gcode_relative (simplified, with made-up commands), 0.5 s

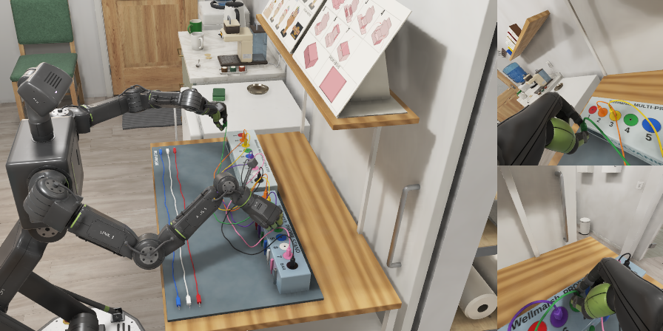R 708 -229 119, 46 36 -82, 62 -78 0, 0, tips 16 38 124, 17 53 126, 6 43 68, -10 41 60, -21 40 54. L 618 297 179, 25 12 -96, -62 -74 -25, 0, tips 15 -37 124, 16 -58 126, 7 -46 62, -10 -42 56, -22 -42 51. Base. Camera 342 -1471 1148, 18 82 -54, 98 -20 2

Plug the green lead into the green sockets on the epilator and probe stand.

T1 G91 G1 X0.0 Y-0.3 Z-0.1 A0.0 B0.0 C0.0 S0.5
T2 G91 G1 X48.6 Y-30.9 Z-14.1 A-15.4 B-8.5 C12.4 S0.6
T2 M100 (thumb) 1.0 -0.6 -0.2
T2 M100 (ring) 0.1 -1.3 -0.2
